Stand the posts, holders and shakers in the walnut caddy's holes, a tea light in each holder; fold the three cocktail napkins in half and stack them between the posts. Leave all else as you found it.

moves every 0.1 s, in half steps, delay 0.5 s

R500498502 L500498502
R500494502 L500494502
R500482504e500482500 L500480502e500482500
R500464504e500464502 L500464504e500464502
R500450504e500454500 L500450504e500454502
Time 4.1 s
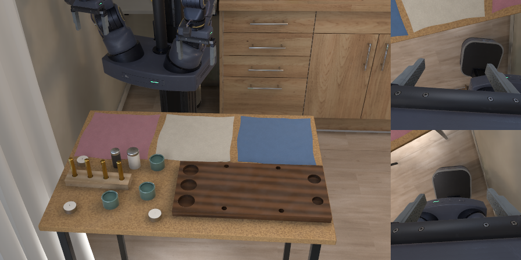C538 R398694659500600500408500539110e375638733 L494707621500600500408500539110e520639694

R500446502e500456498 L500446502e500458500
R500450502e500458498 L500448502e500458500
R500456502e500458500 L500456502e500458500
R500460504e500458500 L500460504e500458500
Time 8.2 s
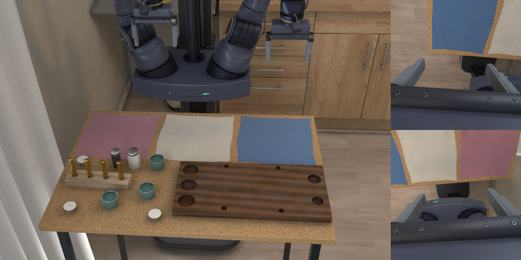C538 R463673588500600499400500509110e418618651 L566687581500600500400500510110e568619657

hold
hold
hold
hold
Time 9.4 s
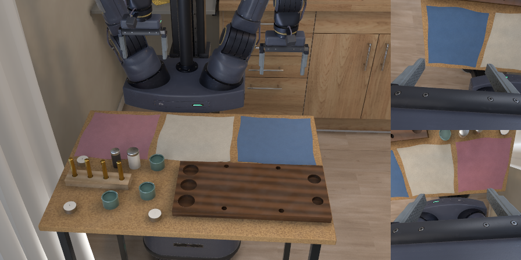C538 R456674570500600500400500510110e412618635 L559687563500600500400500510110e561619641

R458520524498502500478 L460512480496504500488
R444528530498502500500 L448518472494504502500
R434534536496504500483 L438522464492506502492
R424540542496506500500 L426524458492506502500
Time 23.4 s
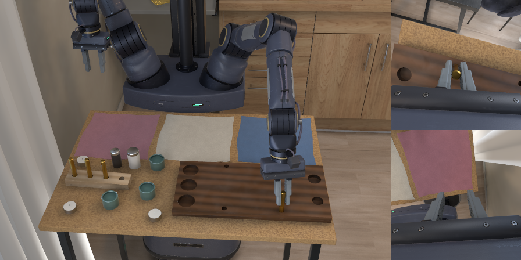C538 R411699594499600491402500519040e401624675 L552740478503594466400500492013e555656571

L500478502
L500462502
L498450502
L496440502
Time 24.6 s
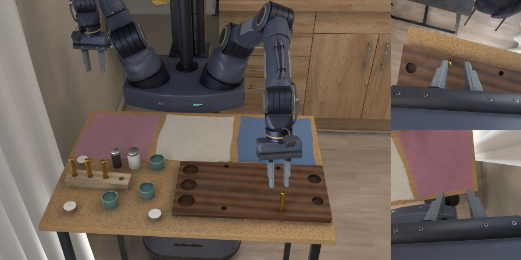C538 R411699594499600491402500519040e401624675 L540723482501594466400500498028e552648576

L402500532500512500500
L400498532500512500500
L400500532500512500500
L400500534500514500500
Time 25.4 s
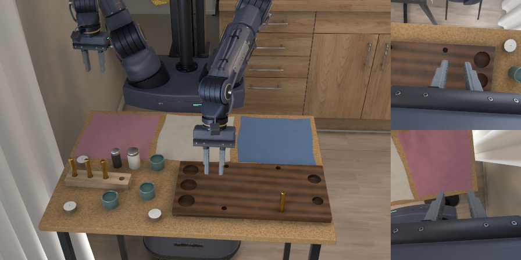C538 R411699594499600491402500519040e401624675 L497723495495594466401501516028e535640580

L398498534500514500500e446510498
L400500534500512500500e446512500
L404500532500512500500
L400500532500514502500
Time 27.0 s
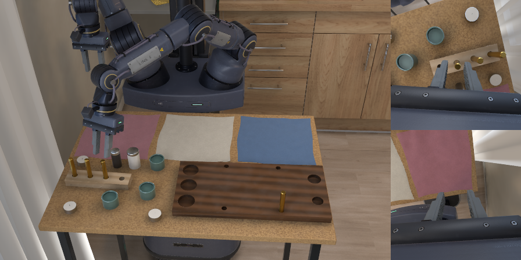C538 R411699594499600491402500519040e401624675 L422728518484594470412500547028e493654581

hold
hold
L504498502
L506498502
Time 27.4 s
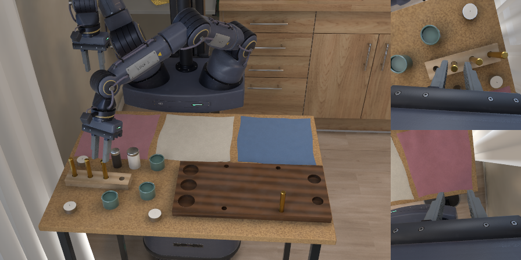C538 R411699594499600491402501519040e401624675 L422730518484594470412500547028e492655580

hold
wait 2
L502504502
L502512502
L502524500
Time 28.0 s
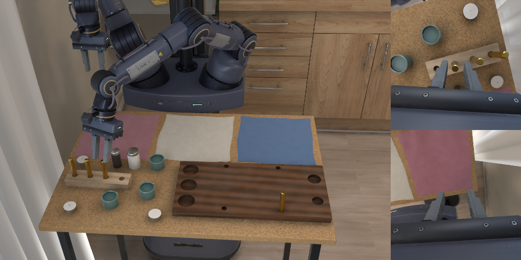C538 R411699594499600491402501519040e401624675 L422730518484594470412500547028e493655580

L500532500498500500500
L500534500
L502532500
L502524500
L502516502
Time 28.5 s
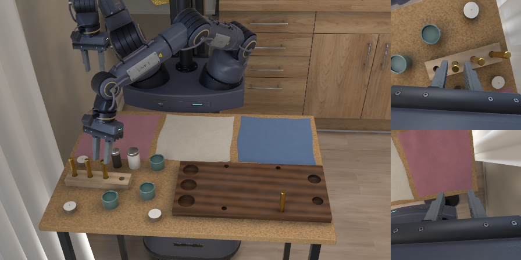C538 R411699594499600491402500519040e401624675 L422733518484594470412500547028e492656580

hold
hold
hold
L502498502500500500492
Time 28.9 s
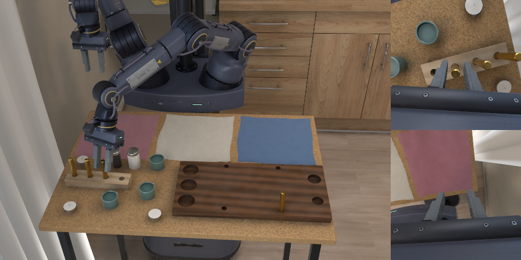C538 R411699594499600491402500519040e401624675 L422740517484594469412500547028e491659579

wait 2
L502498502500500500492
L502498502500500500492
L502498502500500500493
hold
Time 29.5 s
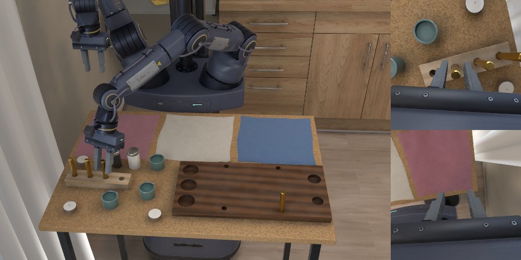C538 R411699594499600491402501519040e401624675 L422741517484594469412500547024e491659579

hold
L502498502500500500495
hold
hold
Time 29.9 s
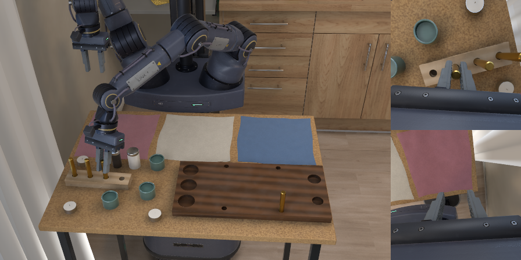C538 R411699594499600491402501519040e401624675 L422741517485594470412501547013e491659579

hold
L502490502
L502478502
L502466500
L502460502
L502450502
L508446500
L530454490500496502500
L558466480500494502500
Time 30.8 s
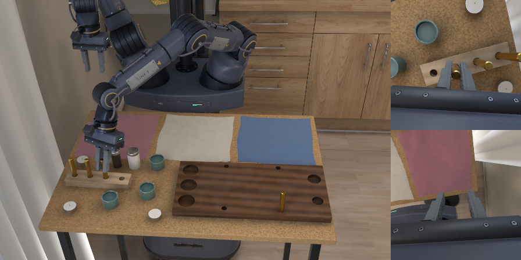C538 R411699594499600491402501519040e401624675 L422738517485594470412501547013e491658579

L580482470500490500500
L594492466500488500500
L598498464500488500500
L600498462500488500500e562486486
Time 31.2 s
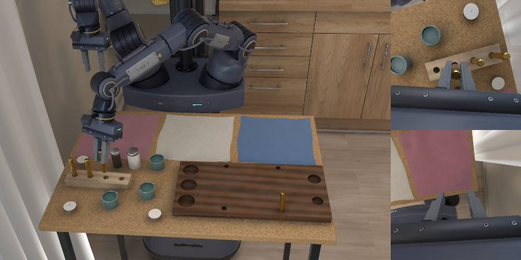C538 R411699595499600491402501519040e401624675 L424728516484594469411500546013e494654581

L600498464500488500500
L600498464500488500500
L598498464500488500500
L596498464500488500500
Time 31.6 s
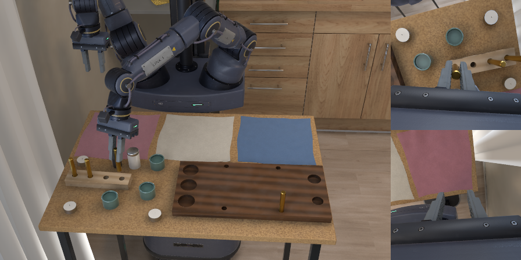C538 R411699594499600491402501519040e401624675 L442726509486594468408500539013e505648579

L600498462500488500500
L600498464500488500500
L600498464500488500500
L596498466500488500500
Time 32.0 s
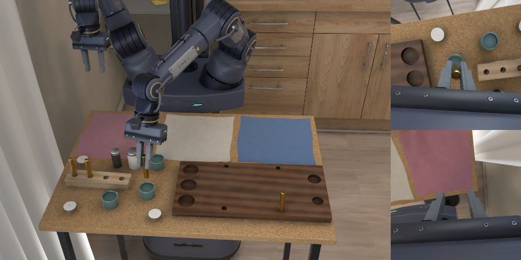C538 R411699594499600491402501519040e401624675 L463726501489594467405500530013e517646577

L598498464500488500500
L594498464498488500500
L586498468498490500500
L572498474500492500500
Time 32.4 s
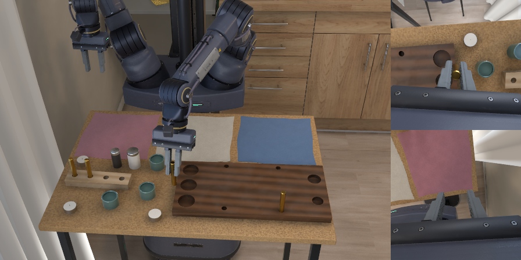C538 R411699594499600491402501519040e401624676 L481726494492594467403500523013e528645575

L554508482500492500500
L532520490
L516522496
L506518500
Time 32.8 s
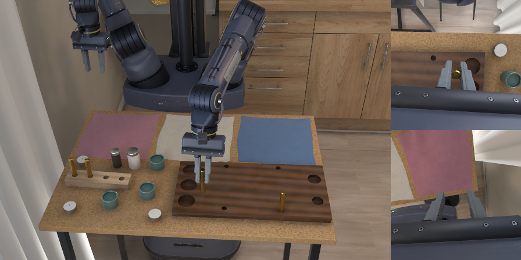C538 R411699594499600491402500519040e401624676 L501726486495594466401499514013e536647574

hold
L500502504
hold
hold
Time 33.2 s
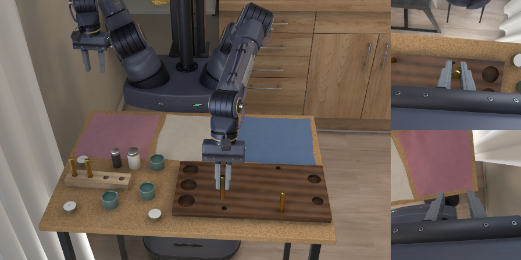C538 R411699594499600491402500519040e401624676 L512729481496594466401499510013e539650572

hold
hold
hold
L498498502
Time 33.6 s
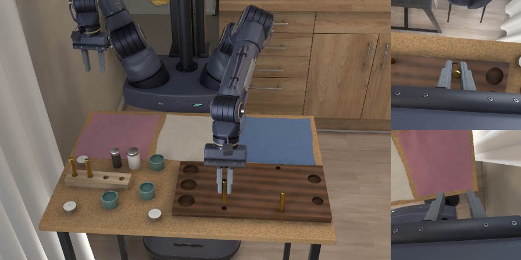C538 R411699594499600491402500519040e401624676 L512731482496594466401499510013e539650572

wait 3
L502500502
L502504502
L502508502
L502510502
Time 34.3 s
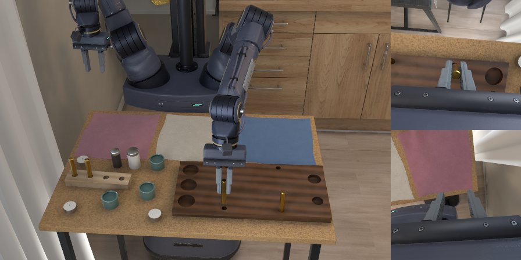C538 R411699594499600491402500519040e401624676 L511731482496594466401499510013e538650572

L502510502
L500510502
L500508504
L502508504
L502506502
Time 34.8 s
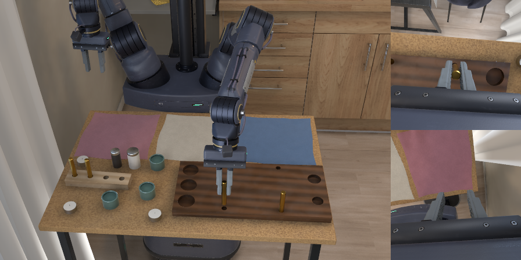C538 R411699594499600491402500519040e401624676 L512733482496594466401499510013e539651571

L500508502
L500508502
L500506502
L500506502
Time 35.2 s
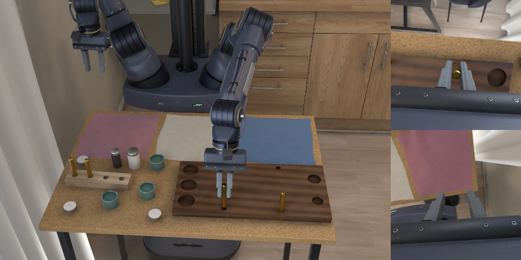C538 R411699594499600491402500519040e401624676 L512735482496594466401499510013e539652571

L500506502
L500498502
L502492502
hold
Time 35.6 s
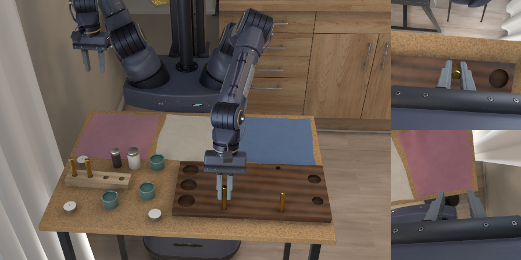C538 R411699594499600491402500519040e401624676 L511737482496594466401499510013e538652570

hold
hold
hold
hold
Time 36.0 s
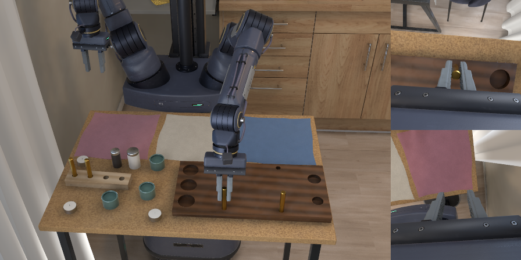C538 R411699594499600491402500519040e401624676 L512737482496594466401499510013e538653570

hold
L500498502
L500500502
L500504502
L500504504
L500504504
L500504502
L500506502
L502506502
L502504502
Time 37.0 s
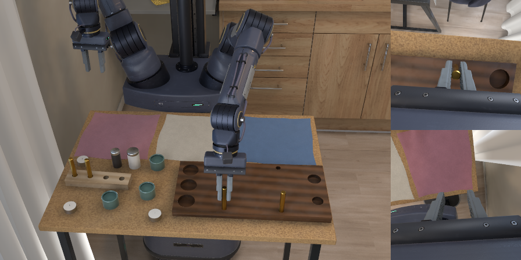C538 R411699594499600491402500519040e401624676 L511738482496594466401499510013e538653570

L502504502
L500506502
hold
L500498502
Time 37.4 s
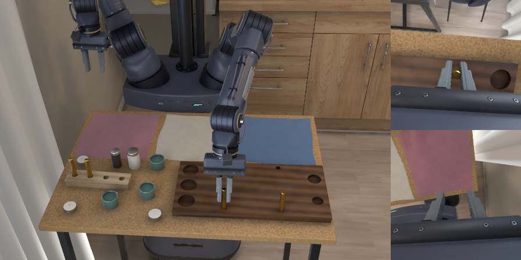C538 R411699594499600491402500519040e401624676 L511740482496594466401499510013e538653570

hold
hold
hold
hold
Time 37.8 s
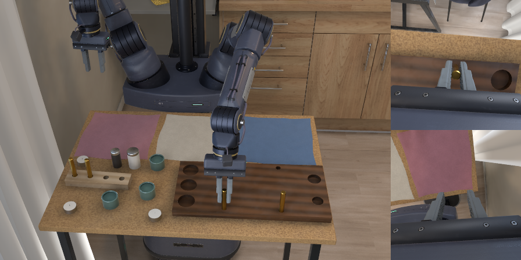C538 R411699595499600491402500519040e401624675 L511740482496594465401500510013e538653570

hold
L502498502500500500515
hold
hold
L500498502
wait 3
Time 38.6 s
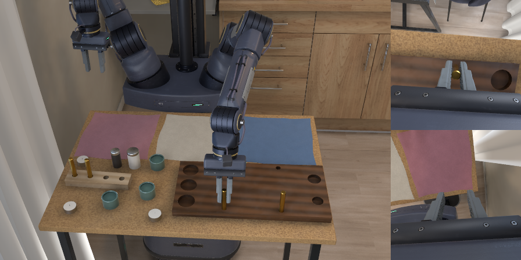C538 R411699594499600491402500519040e401624676 L511740482496594466401499510017e538653570

hold
L502490502
L502480502
L500466502
L498454502
L496442502
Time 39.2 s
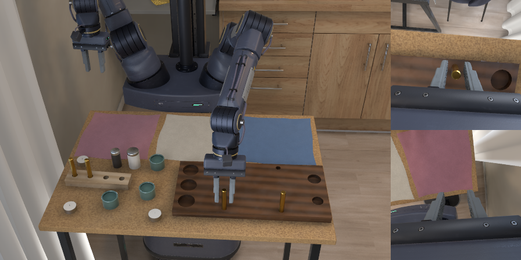C538 R411699594499600491402500519040e401624676 L511740482496594466401500510028e538653570

L490440506
L460456516500504500500
L428480528500510500500
L410492534500514500500
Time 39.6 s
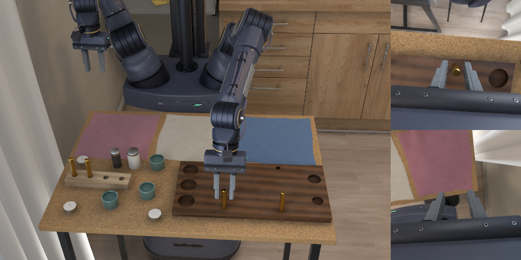C538 R411699594499600491402500519040e401624676 L511734482496594466401500510028e538651571

L408496536500514500500
L408498536500512500500
L404498536500512500500
L406500536500514500500
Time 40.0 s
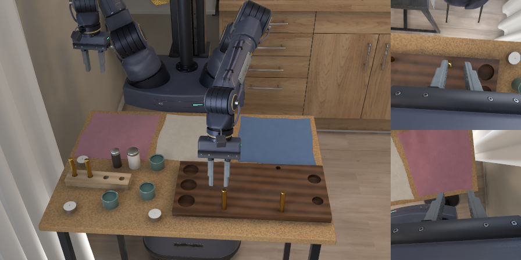C538 R411699594499600491402500519040e401624676 L500725486494594466401500515028e535647574

L406500536500514500500
L408498536500512500500
L408498536500512500500
L406498536500514500500
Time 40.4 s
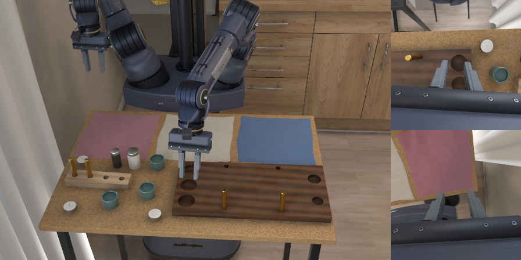C538 R411699594499600491402500519040e401624675 L480724493491594467403500525028e526645576

L408498536500514500500
L408498536500512500500
L406498536500512502500
L406500538500514502500
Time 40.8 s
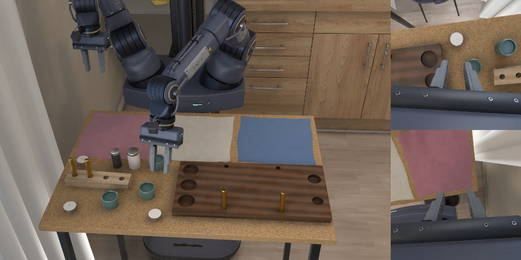C538 R411699594499600491402500519040e401624675 L460724500489594468406500534028e516646577

L410498536500514500500
L408498536500512500500
L410498534500512500500
L418500532500512500500
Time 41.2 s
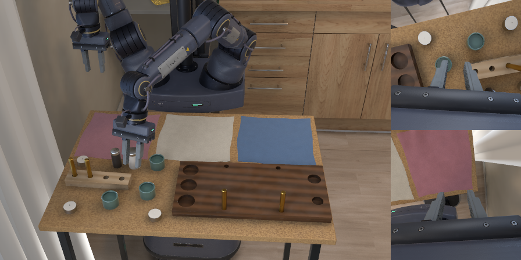C538 R411699594499600491402500519040e401624675 L439725508485594469410500543028e504649578

L430500528500510502500
L450510520498508502500
L472522514
L488524508500502500500
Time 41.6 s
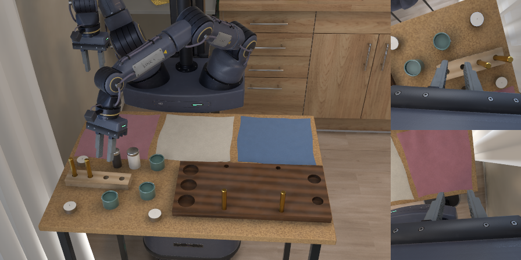C538 R411699594499600491402500519040e401624675 L421725514483594471413500550028e491656580

L498518502
L504508500
hold
hold
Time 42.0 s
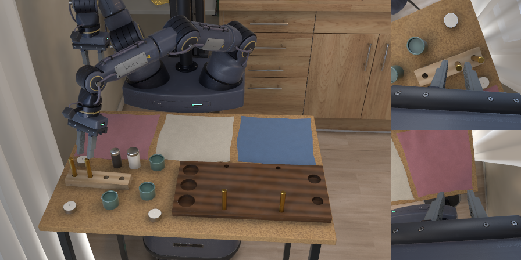C538 R411699594499600491402500519040e401624675 L410727519481594471416500555028e483662582

L502498502
hold
hold
hold
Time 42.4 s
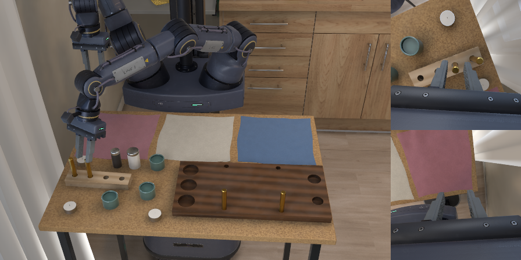C538 R411699594499600491402500519040e401624675 L409730519481594472417500555028e483664582

L504498502
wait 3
L502506502
L502514502
L502524504
L502530504e504512492
L502534502
L502534502
L502524502498500502500
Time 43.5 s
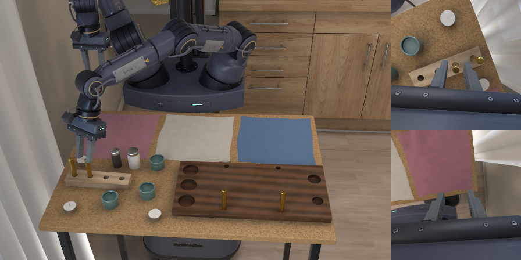C538 R411699594499600491402501519040e401624675 L409732519481594472417500555028e483664582

L502516504
hold
L502500502
hold
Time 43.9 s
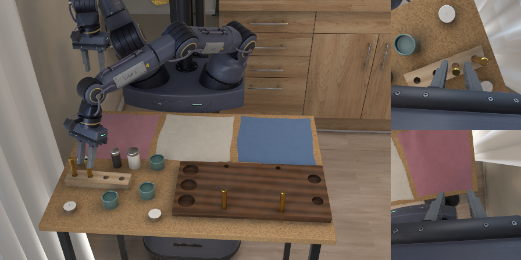C538 R411699594499600491402500519040e401624675 L409739519481594472417500555028e483667580

L502498502500500500492
hold
hold
hold
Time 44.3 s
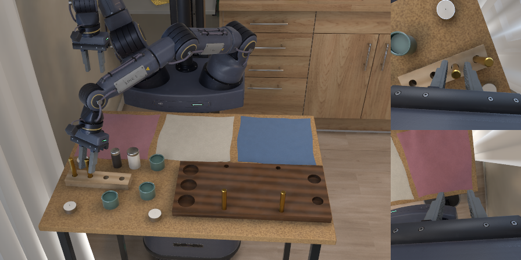C538 R411699594499600491402501519040e401624675 L409741519481594471417500555028e483667580

L502498502500500500492
hold
L502498502500500500494
hold
hold
